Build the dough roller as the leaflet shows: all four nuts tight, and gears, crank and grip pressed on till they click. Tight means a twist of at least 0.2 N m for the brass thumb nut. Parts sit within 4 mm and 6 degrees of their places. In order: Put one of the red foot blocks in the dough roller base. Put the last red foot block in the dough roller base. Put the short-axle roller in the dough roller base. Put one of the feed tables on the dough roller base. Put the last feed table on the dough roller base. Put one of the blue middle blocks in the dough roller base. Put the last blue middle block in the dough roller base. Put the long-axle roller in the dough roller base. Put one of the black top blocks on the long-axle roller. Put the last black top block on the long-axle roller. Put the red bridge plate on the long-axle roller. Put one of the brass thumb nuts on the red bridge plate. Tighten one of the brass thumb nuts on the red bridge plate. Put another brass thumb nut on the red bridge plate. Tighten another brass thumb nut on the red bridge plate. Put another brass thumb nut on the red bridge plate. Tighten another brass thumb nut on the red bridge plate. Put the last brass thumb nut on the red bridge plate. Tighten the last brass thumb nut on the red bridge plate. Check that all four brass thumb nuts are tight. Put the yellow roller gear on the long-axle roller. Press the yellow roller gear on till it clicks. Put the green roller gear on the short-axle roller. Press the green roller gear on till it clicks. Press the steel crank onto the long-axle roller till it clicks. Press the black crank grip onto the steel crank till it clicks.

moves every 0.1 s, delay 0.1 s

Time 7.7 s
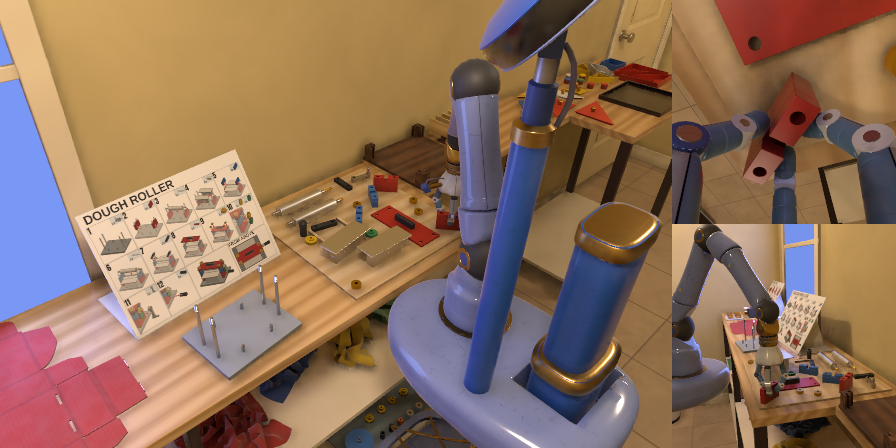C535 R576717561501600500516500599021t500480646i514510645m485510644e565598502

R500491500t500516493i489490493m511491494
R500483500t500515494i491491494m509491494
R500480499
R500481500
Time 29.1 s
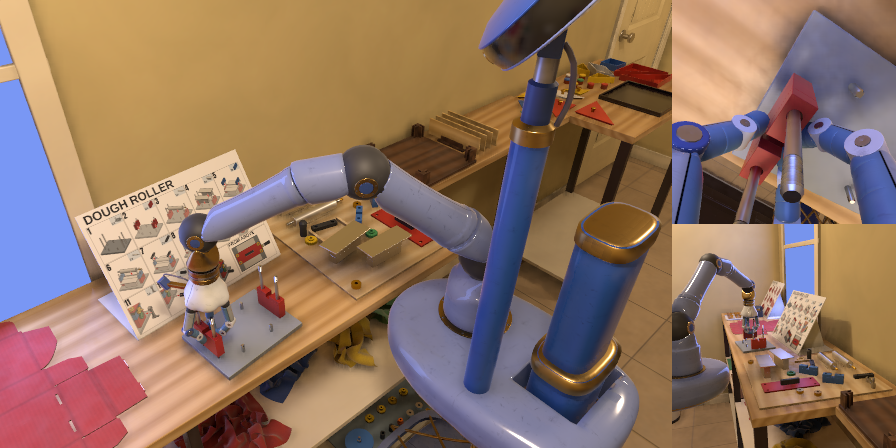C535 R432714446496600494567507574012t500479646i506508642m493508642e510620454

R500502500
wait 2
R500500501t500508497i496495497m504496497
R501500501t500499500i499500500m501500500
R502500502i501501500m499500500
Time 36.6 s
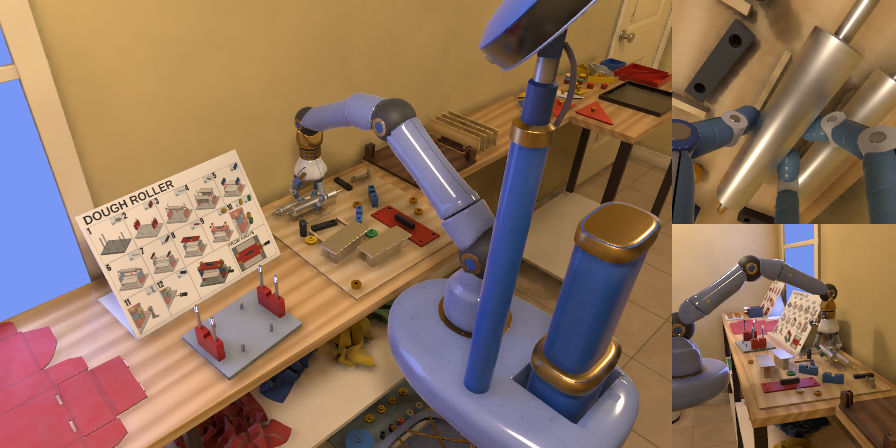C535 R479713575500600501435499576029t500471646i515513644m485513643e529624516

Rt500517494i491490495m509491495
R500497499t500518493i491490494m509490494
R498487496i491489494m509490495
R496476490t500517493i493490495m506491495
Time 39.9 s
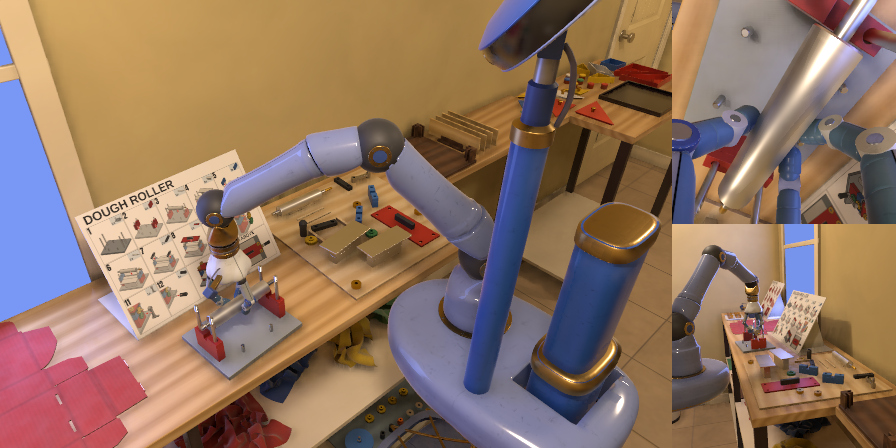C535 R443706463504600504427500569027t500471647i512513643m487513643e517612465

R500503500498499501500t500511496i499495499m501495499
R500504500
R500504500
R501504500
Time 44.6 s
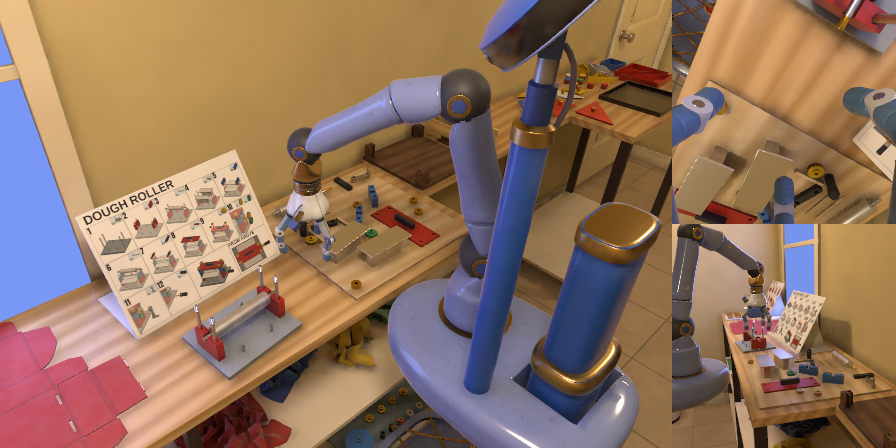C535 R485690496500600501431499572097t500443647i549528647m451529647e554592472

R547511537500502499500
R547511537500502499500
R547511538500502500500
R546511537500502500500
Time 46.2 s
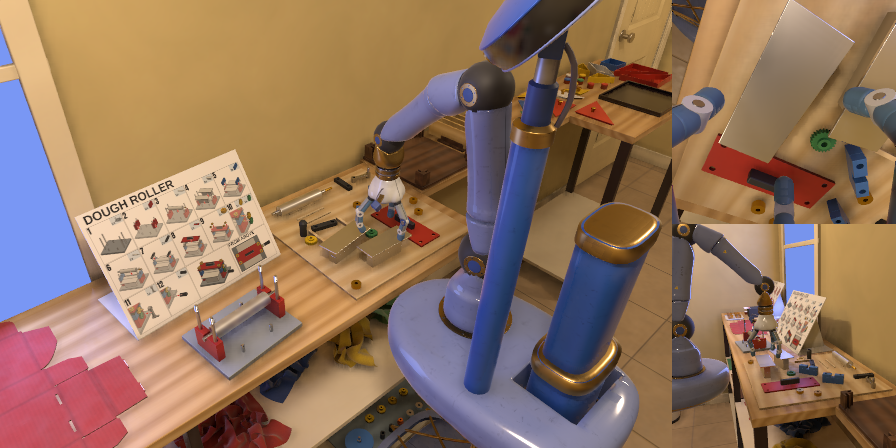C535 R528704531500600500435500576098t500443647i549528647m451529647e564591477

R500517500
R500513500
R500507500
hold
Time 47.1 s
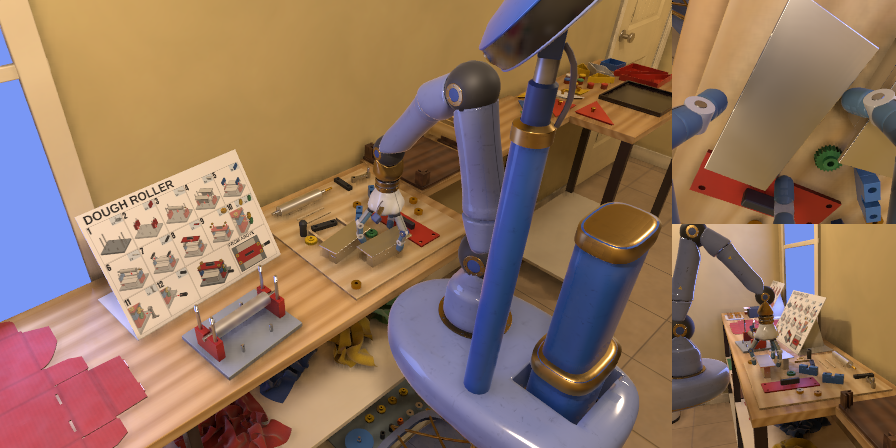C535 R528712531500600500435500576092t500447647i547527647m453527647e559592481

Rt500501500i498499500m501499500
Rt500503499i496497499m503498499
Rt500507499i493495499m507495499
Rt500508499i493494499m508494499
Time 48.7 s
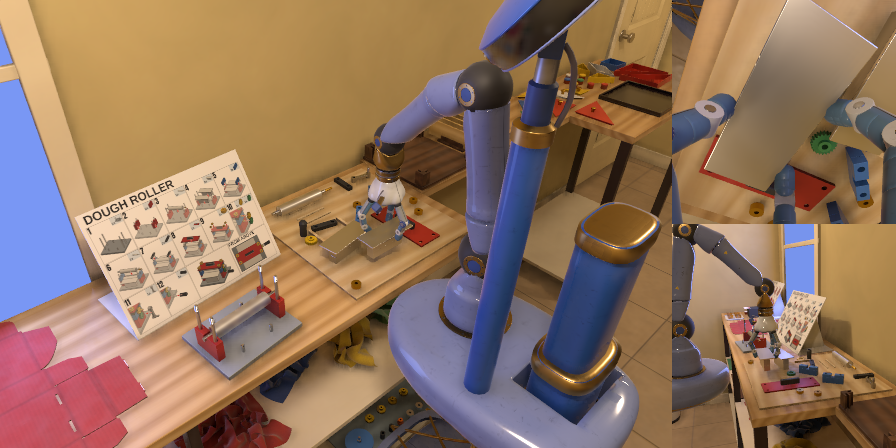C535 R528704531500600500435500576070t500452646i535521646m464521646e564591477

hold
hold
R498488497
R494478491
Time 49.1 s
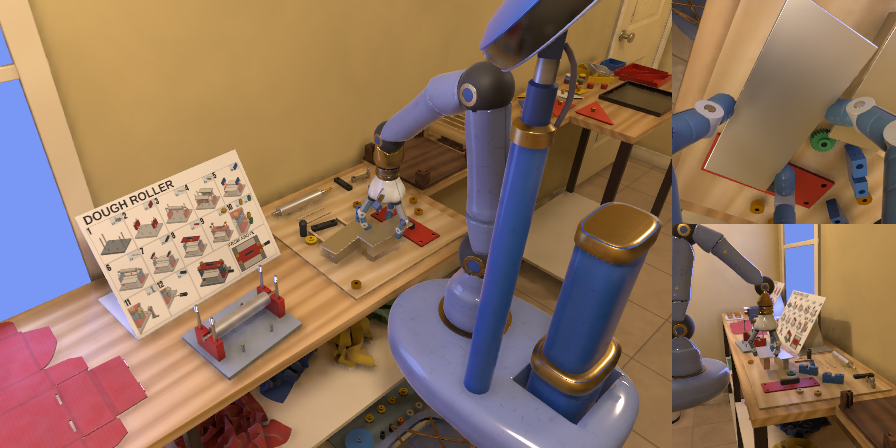C535 R528703531500600500435500576071t500452646i535521646m464521646e564591477

R483476478500499500500
R473481466
R466488457500498500500
R464494453499498500500
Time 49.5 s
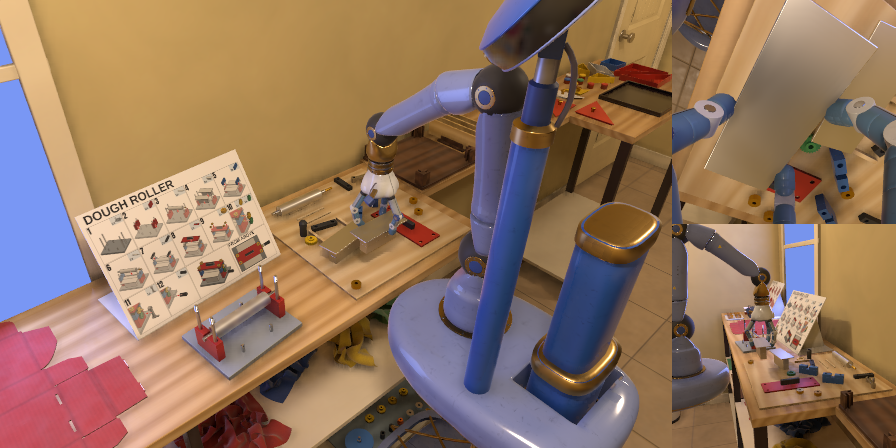C535 R521694522500600501434500575071t500452646i535521646m464521646e570590471

R463496453499498500500
R462496453499498500500
R463496453499498500500
R462496453499498501500
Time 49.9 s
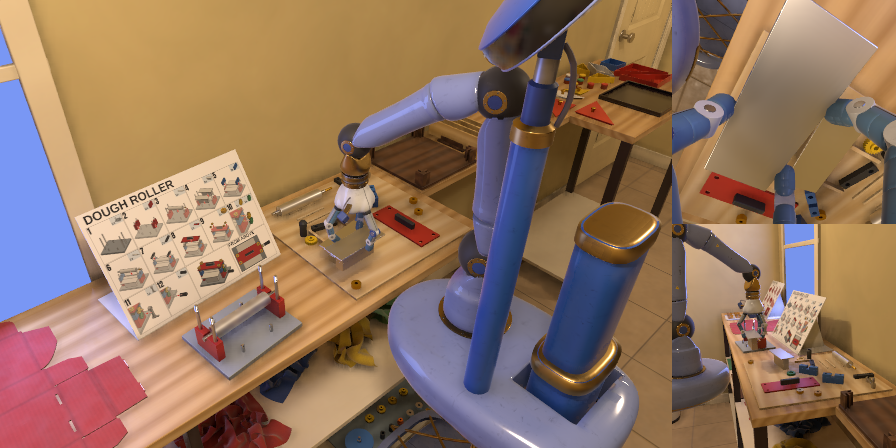C535 R506692502501600501432500573071t500452646i535521646m464521646e569590468

R461496453499498501500
R459496454499498500500
R458497458499498500500
R456497460498498501500
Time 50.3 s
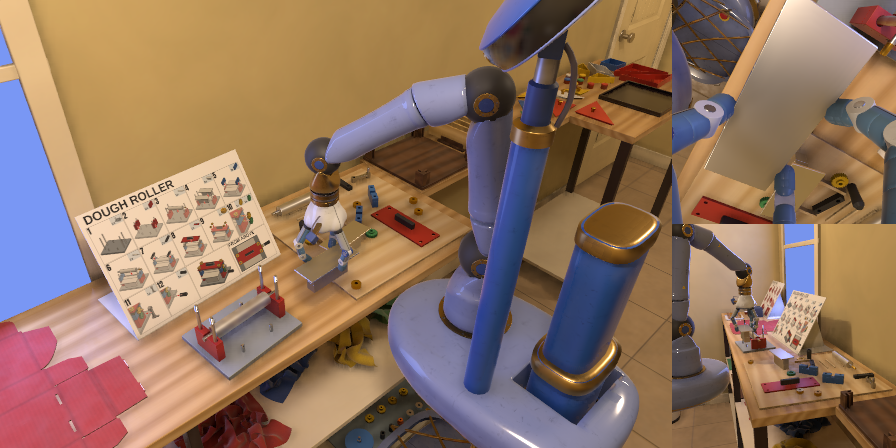C535 R490690482502600501430500571071t500452646i535521646m464521646e561590468

R452496462499498501500
R449497465499498501500e458513497
R448499469499498501500
R451502474499498501500
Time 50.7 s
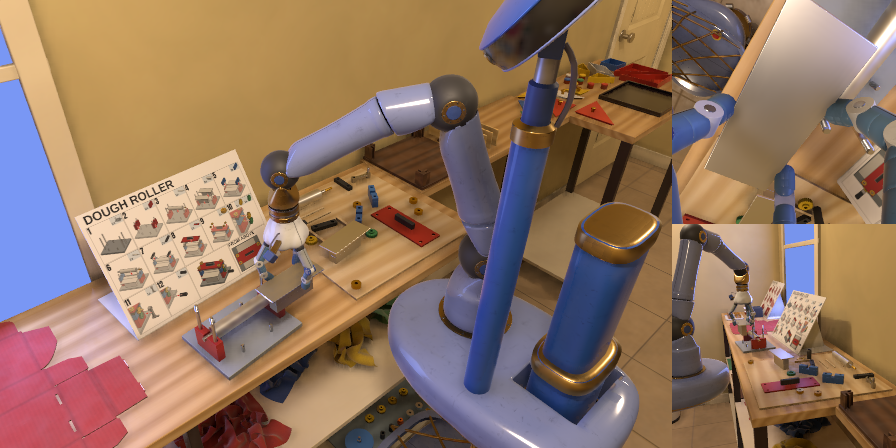C535 R470689466502600501428501569071t500452646i535521646m464521646e545595468

R464515482
R478527489
R490527496
R496521499
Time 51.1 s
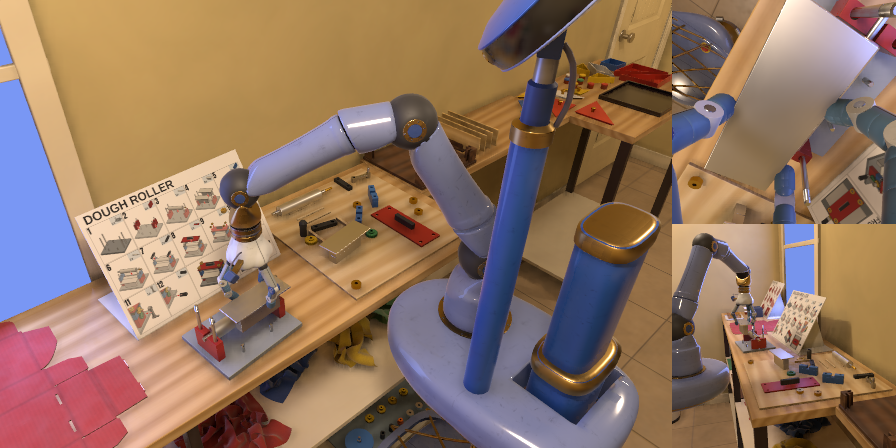C535 R455695457502600500427501568071t500452646i535521646m464521646e529602467

R500512501
hold
hold
R500499500
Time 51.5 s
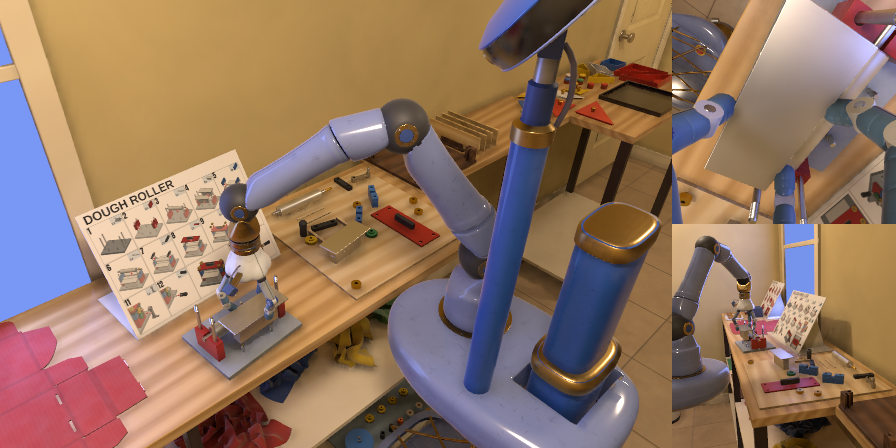C535 R454701457501600500427501568071t500452646i535521646m464521646e527604467

R500500500
R500505500500499500500
R500509499
R500508499499499501500
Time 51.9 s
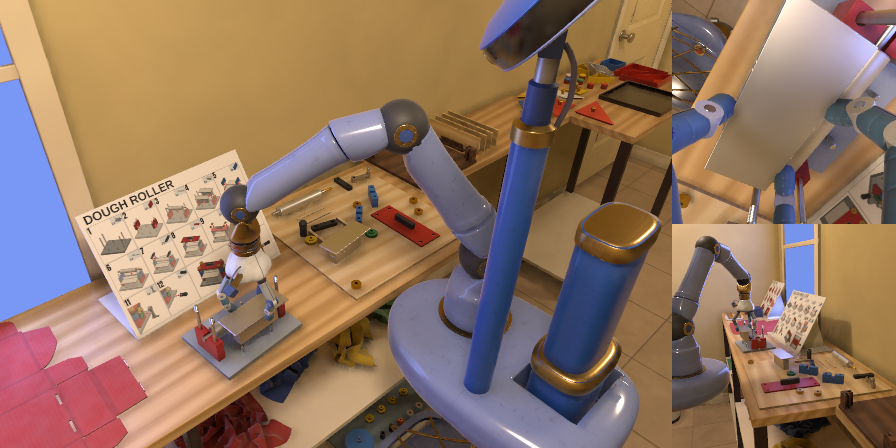C535 R454702457501600500426501568071t500452646i535521646m464521646e527604467

R500505500
R500504500
R500504500
R500504500
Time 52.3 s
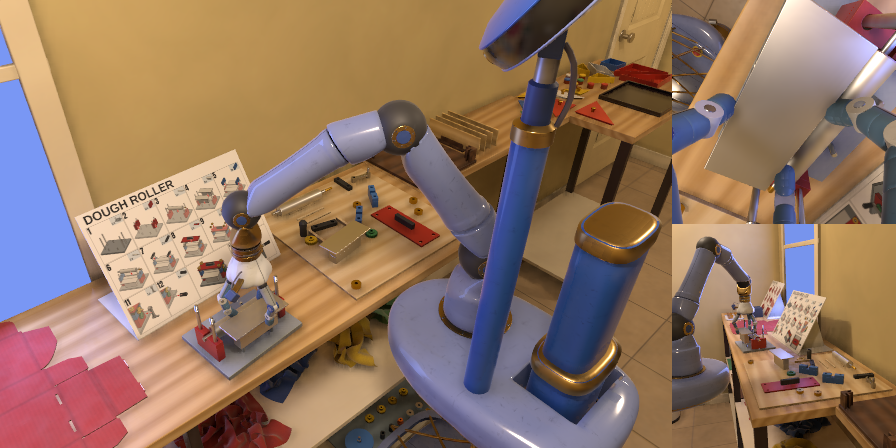C535 R454705456500600499426501567071t500452646i535521646m464521646e526605467

R501504500
R500504500
R500505500
R500505500
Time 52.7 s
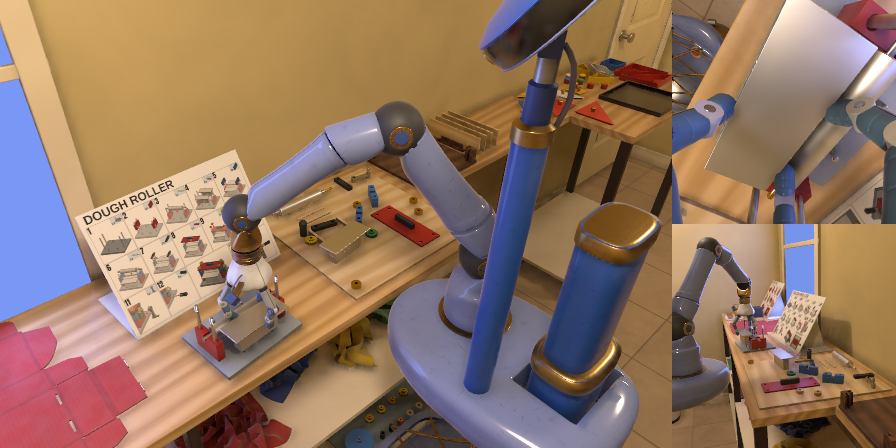C535 R454707456500600499426501567071t500452646i535521646m464521646e525605467

R501505500
hold
R500501501
hold
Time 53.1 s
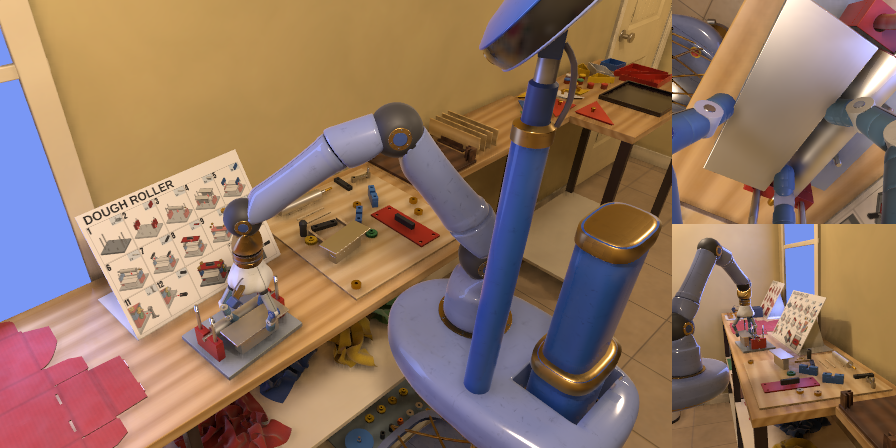C535 R454709456500600499426501567071t500452646i535521646m464521646e524606467

hold
Rt500512499i498495500m502495500
Rt500505500i499497500m500497500
Rt500499500i501500500m499500500
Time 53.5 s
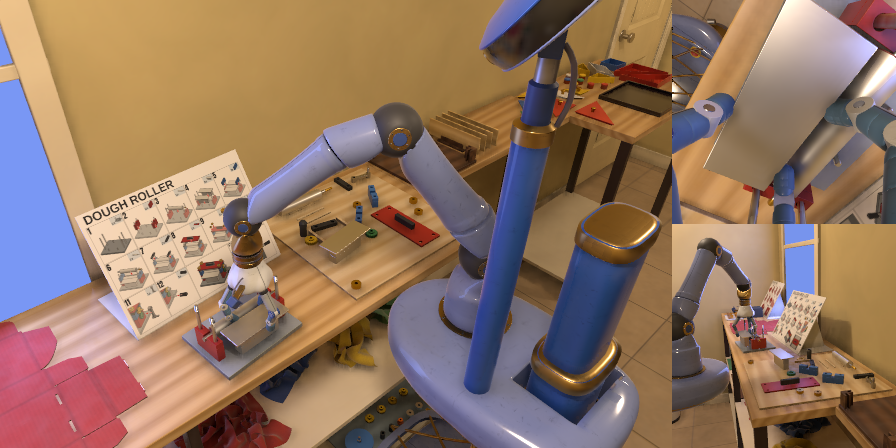C535 R454709456500600499426501567071t500451647i535521646m464521646e524606467

Ri501501500m499501500
R500500500t500499500i502501500m498501500
Rt500499500i503502500m497502500
Ri503502500
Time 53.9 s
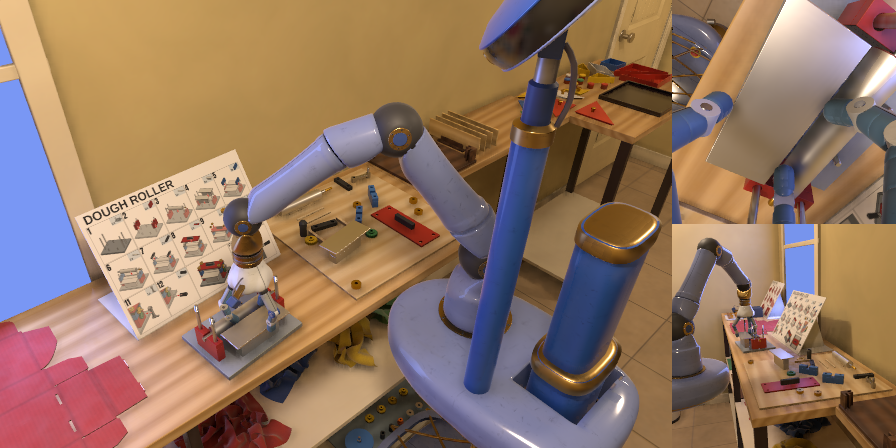C535 R454709456500600499426501567073t500449647i536521646m464521646e524606467

Ri503502500m497502500
Rt500501500i503502500m497502500
R500493500t500502500m497502500
R500483500m497502500
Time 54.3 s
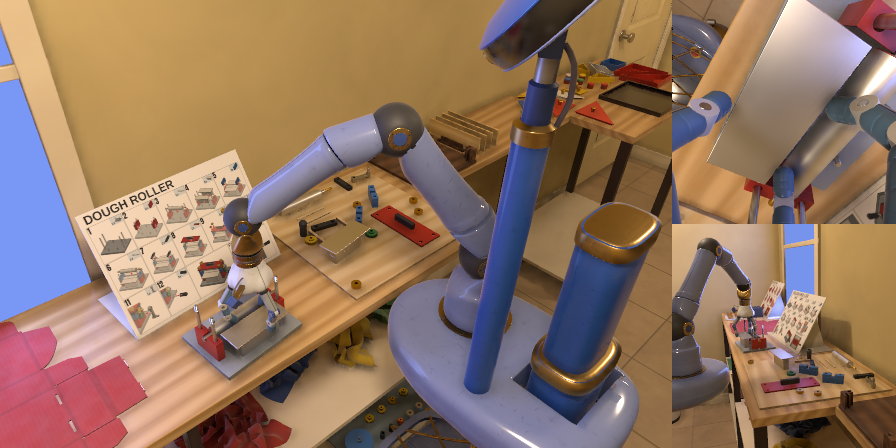C535 R454708456500600499426501567077t500449647i538522646m462522646e524606467

R500471500i504502501m496502501
R500461500t500501500i503501501
R500460500
R500465500
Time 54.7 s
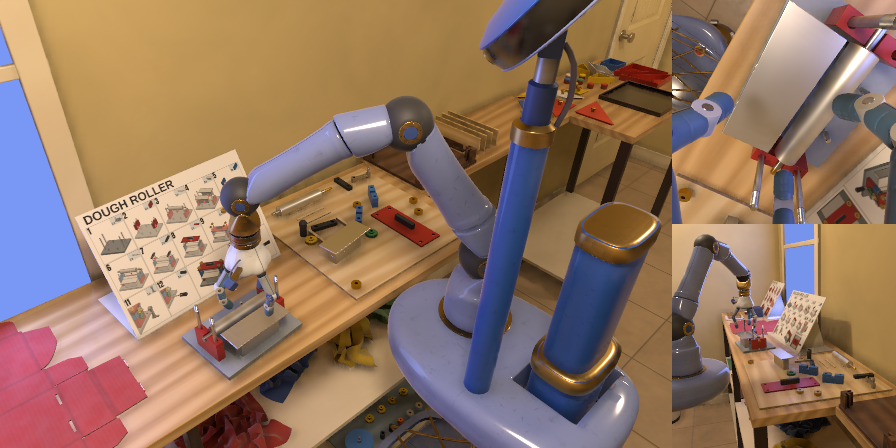C535 R454695456500600499426500567081t500450647i542524646m458524647e529603467

R500479501
hold
R500499500
hold
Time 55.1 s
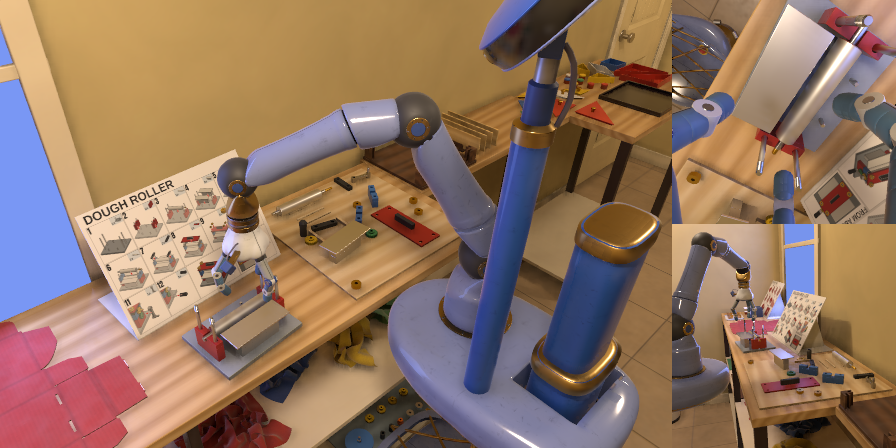C535 R454687457500600499426501567082t500451647i542524647m457524647e532601467

R501500501t500499500i502501500m499501500
R505500508t500493500i507504500m494504500
R511500519t500492500i507504500m493504500
R521499533500499500500
R528498544t500498500
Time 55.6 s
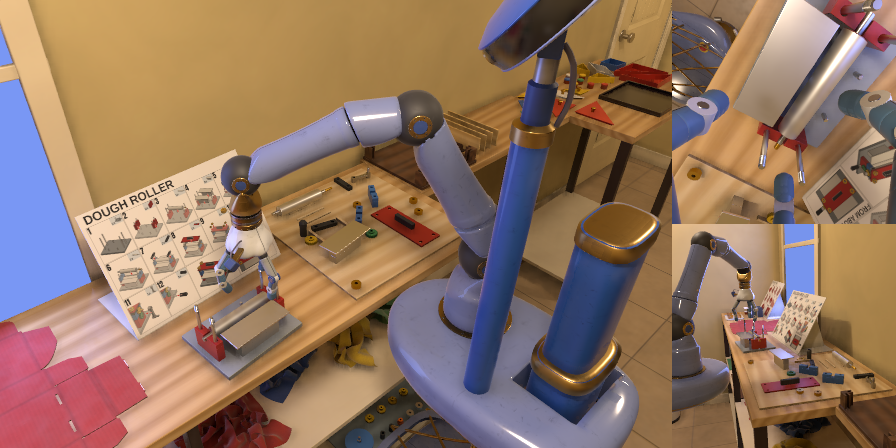C535 R456688460500600499426501567093t500445647i547527647m453527647e534600468

R533499551501499500500
R533501554
R534504555501499499500
R535506556500499499500
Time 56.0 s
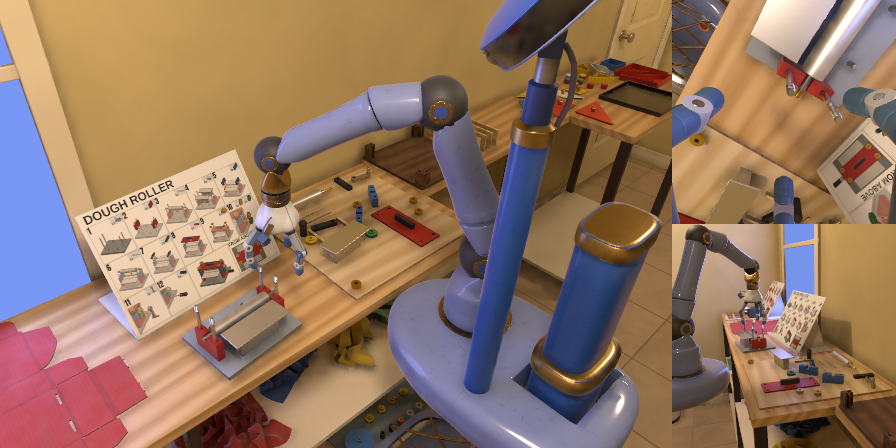C535 R469687481499600500425500566097t500443647i549528647m451528647e545595472

R535509555500499499500
R534511555
R534514554501499499500
R534516554
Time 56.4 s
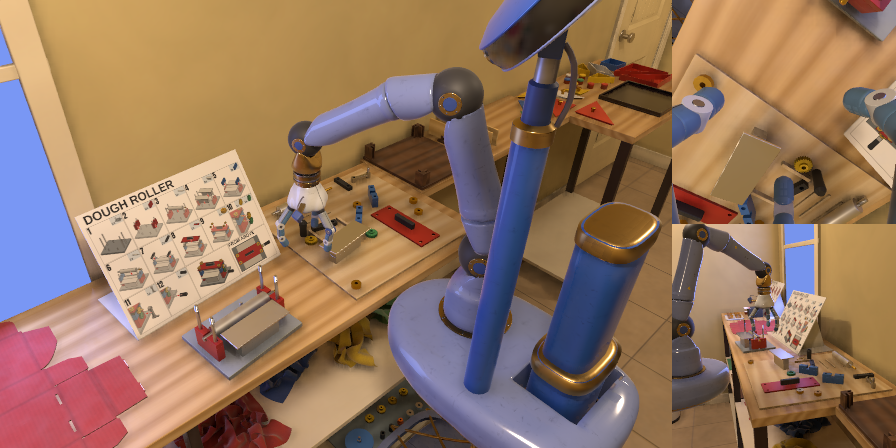C535 R483691505500600499424500565097t500443647i549528647m451528647e551593477

R531516550501499500500
R529516547
R522513536
R515509524
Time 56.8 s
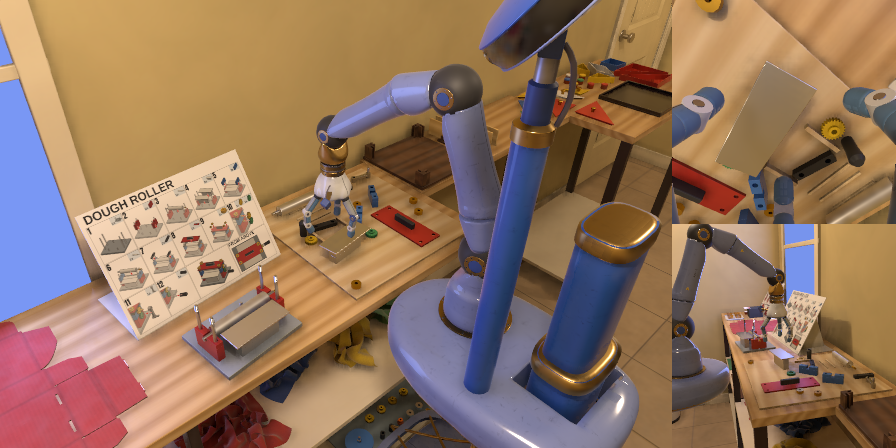C535 R496698527499600499423500564097t500443647i549528647m451528647e552594483

R508504513
hold
hold
hold
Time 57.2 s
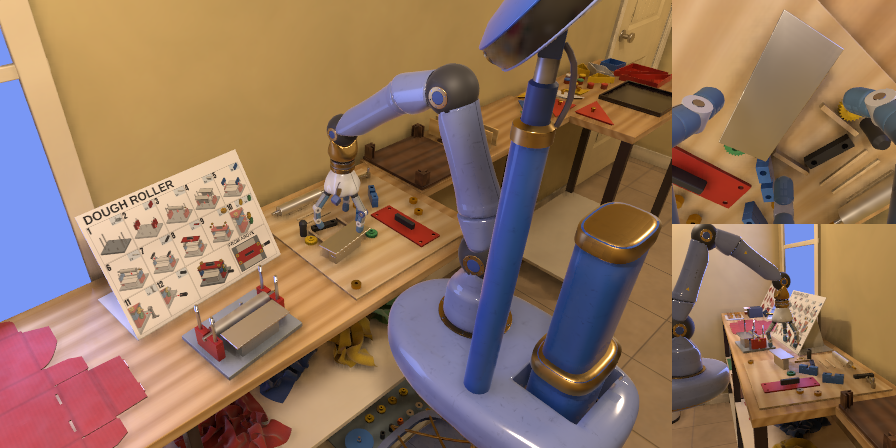C535 R500701534500600500423500564097t500443647i549528647m451528647e551595486

R500508499501499499500
R500516499
R499520500
R500519499
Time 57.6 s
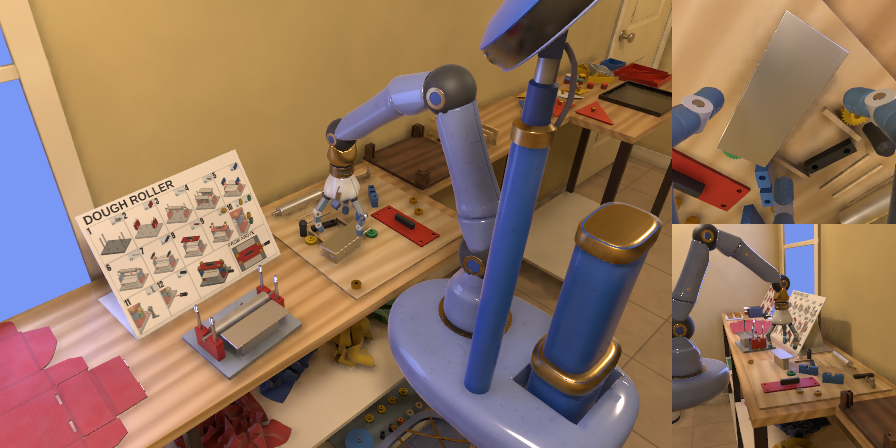C535 R500704533501600500422500563097t500443647i549528647m451528647e550596487

R500517499
R500513500
R500507500
hold
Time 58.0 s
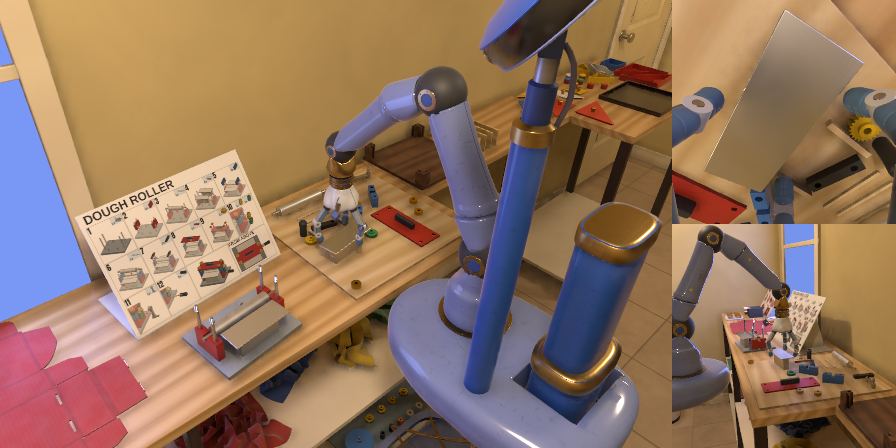C535 R500711533501600500422500563097t500443647i549528647m451528647e547598490

hold
Rt500507500i495497500m505498500
Rt500512500i490494500m510495500
Rt500511500i490494500m510494500
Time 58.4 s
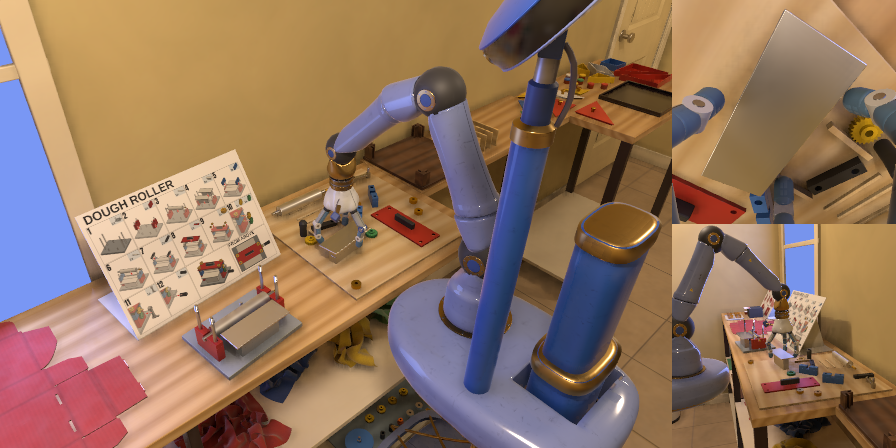C535 R500712533500600501422500563095t500445647i548528647m451528647e547598490

Rt500505500i496498500m509495500
Rt500498500i501500500m504497500
Rt500501500i499499500m500499500
Rt500505499i494496499m503497499
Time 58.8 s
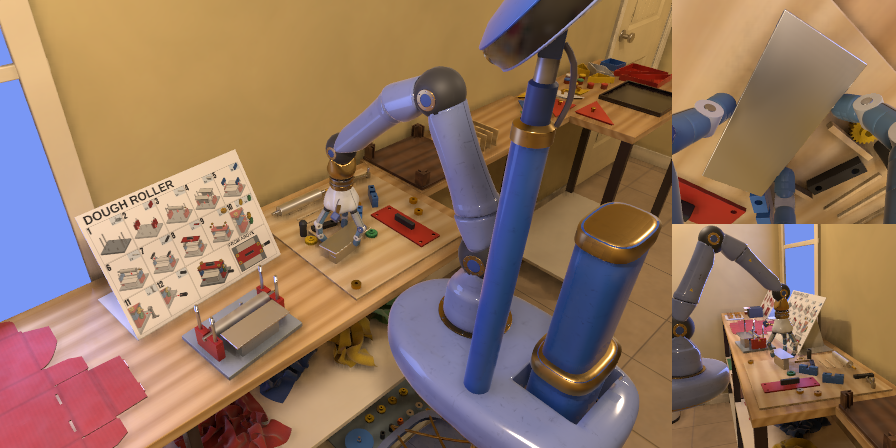C535 R500712533500600501422500563078t500452647i541524647m461523647e547598490

Rt500510498i489493498m508494498
Rt500511498i489493498m510493498
Ri493493499
Rt500513499i494492499m507492499
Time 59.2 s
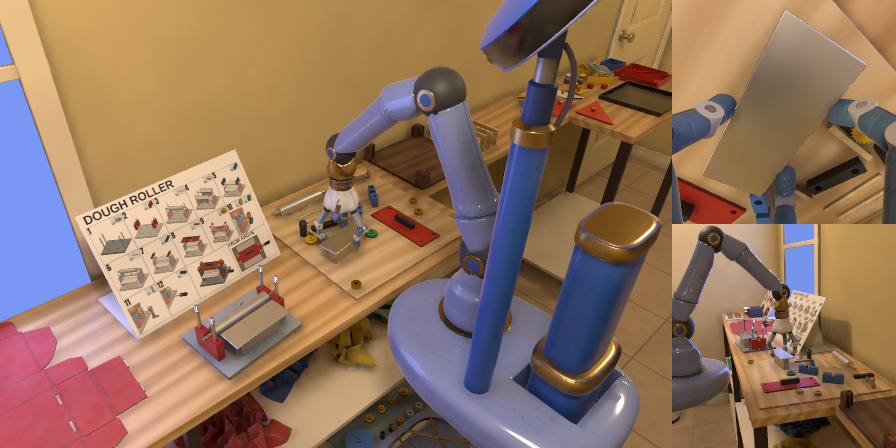C535 R500712533500600501422500563071t500453646i535523646m465522646e547598490

Rt500512499i496492499m505492499
R500498500t500511499i496491499m504491499
R500496500
R500494500
R500491500t500512498i497491499m503491499
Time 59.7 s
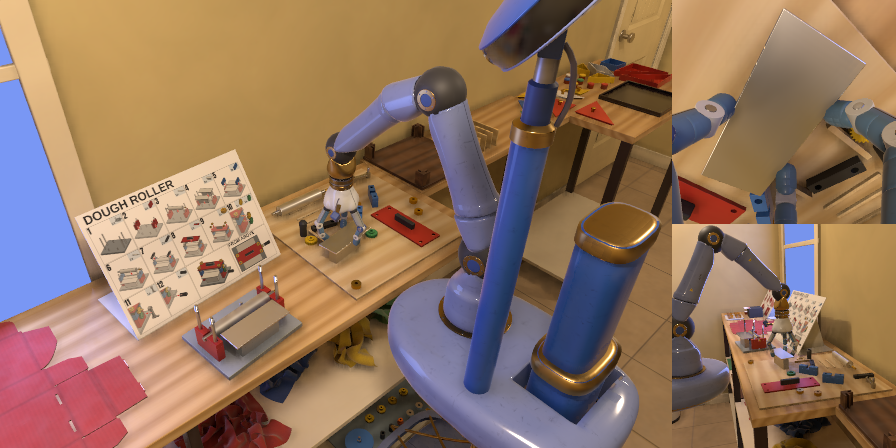C535 R500711533500600501422500563069t500452647i534522646m467521646e547598489

R500488500
R500484500
R500484500i498491499m502491499
R500488500
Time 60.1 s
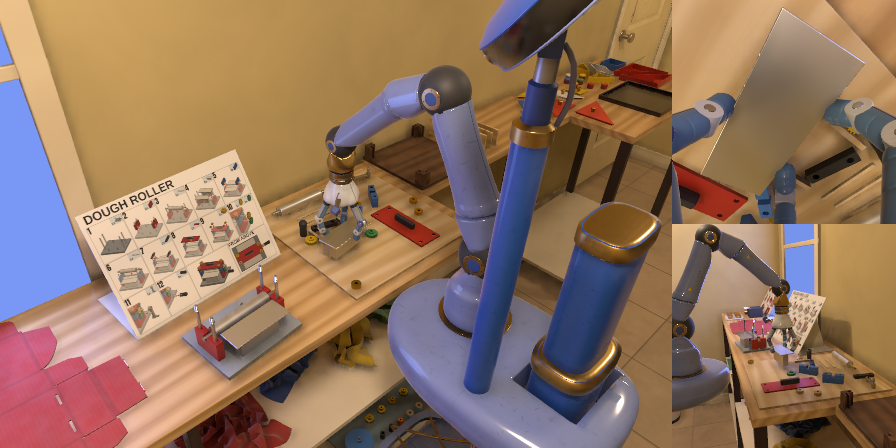C535 R500706533500600501422500563069t500452647i534521646m466521646e549596487

R500494500
hold
hold
R498486498500496500500
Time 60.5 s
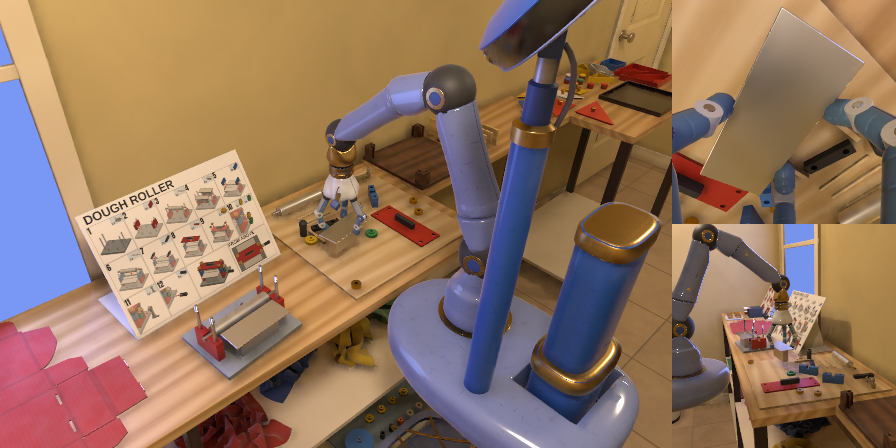C535 R500703533500600501422500563069t500451647i534521646m466520646e550596486

R494473493500490500500
R485467484500479500500
R476468476499468499500
R471472471499461499500
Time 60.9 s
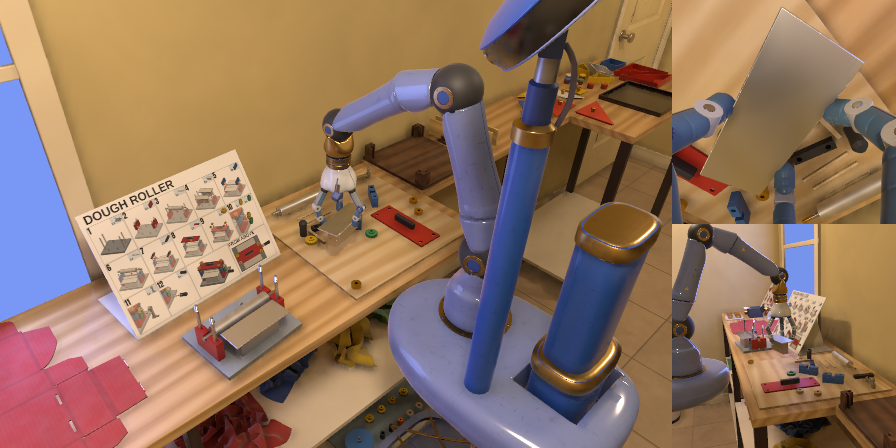C535 R497694530500600501413500550069t500451647i534520646m466520646e553594483

R471478471500459500500
R471481470500458500500
R470484470499459500500
R470486470499459500500
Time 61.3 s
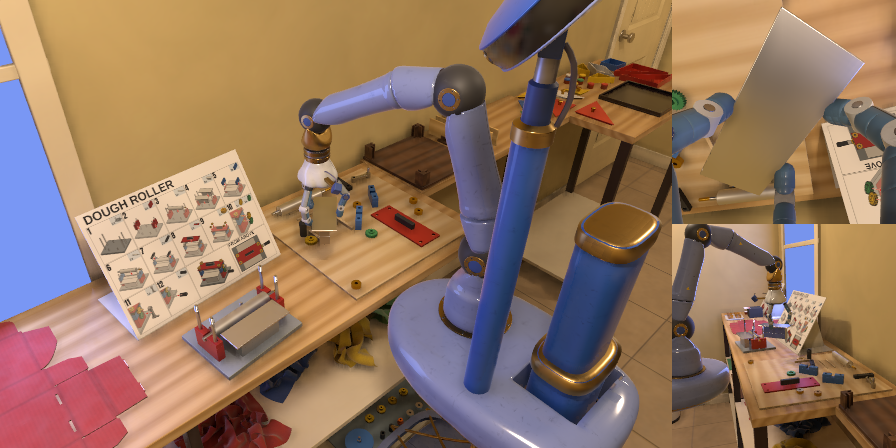C535 R485684517500600501400501492069t500451647i534520646m466520646e552593480

R470486470499458500500
R471488470500459500500
R471490470500459500500
R471492470500459500500
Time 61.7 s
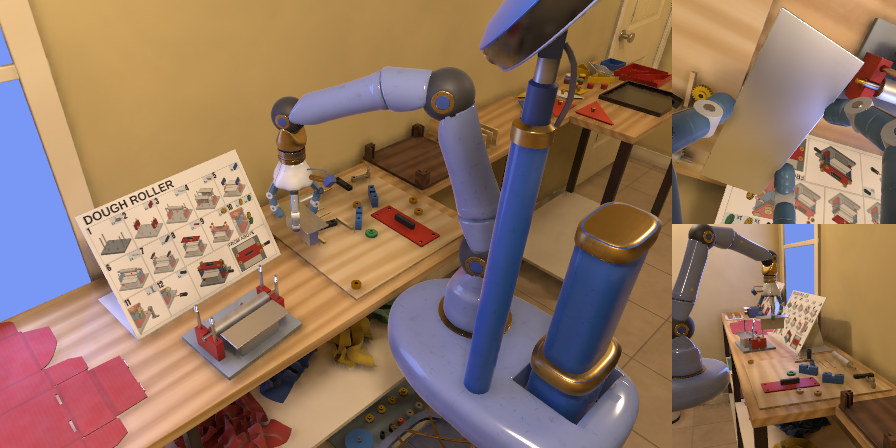C535 R472678504501600500424501435069t500451647i534520646m466520646e547595480

R470492469499458500500
R471494470499459501500
R470496469499458501500
R471498469500458501500
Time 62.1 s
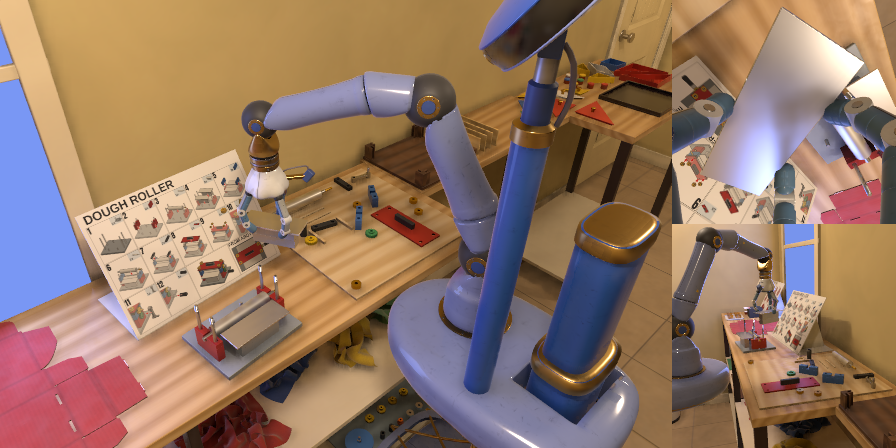C535 R461675492501600500468500405069t500451647i534520646m466520646e539598481

R471500470500459501500
R471502470500460501500
R471508471500460500500
R474523474500464501500
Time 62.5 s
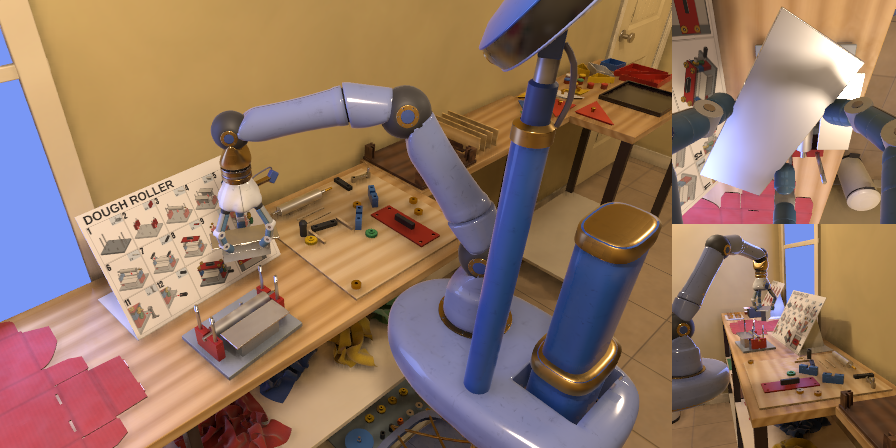C535 R447675478500600500536500407069t500451647i534520646m466520646e528605482

R479537479500471501500
R488543486500482501500
R494543493499491501500
R499535499
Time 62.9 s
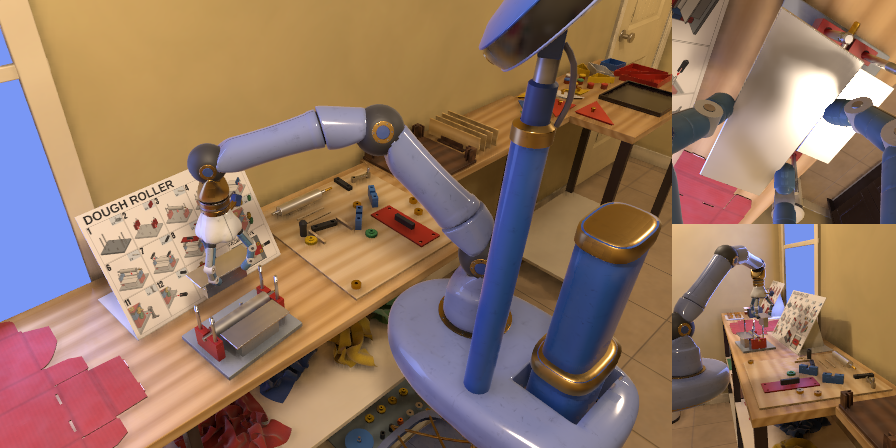C535 R439686469501600500571499430069t500451647i534520646m466520646e518613482

R501525501e497503499
R501513501
hold
hold
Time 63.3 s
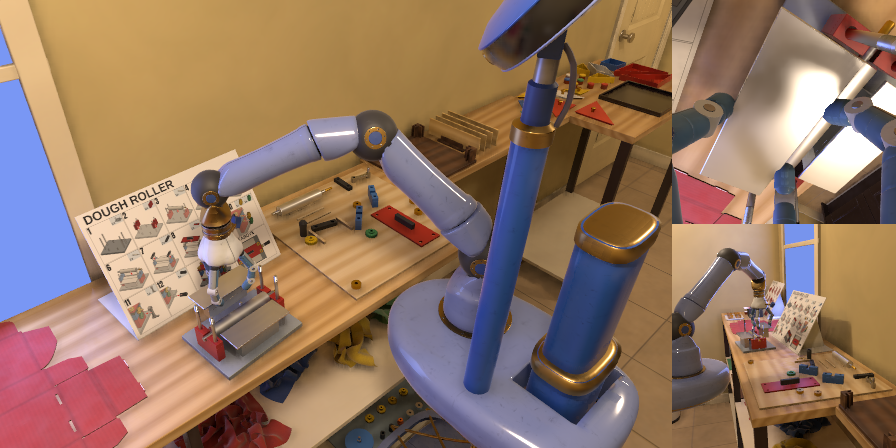C535 R438700468500600499574499433069t500451647i534520646m466520646e515616483

hold
R501504499
R501510498
R500509498
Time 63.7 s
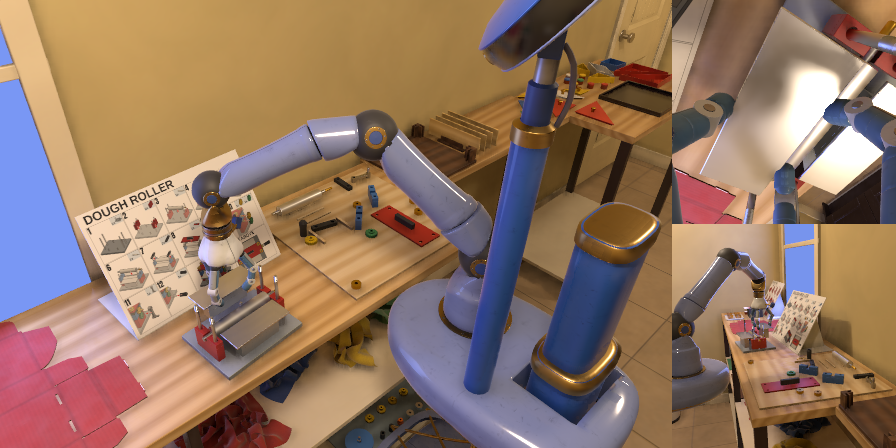C535 R438701468500600499574499433069t500451647i534520646m466520646e515616483

R500506499
R501504500
R500504500
R500504500
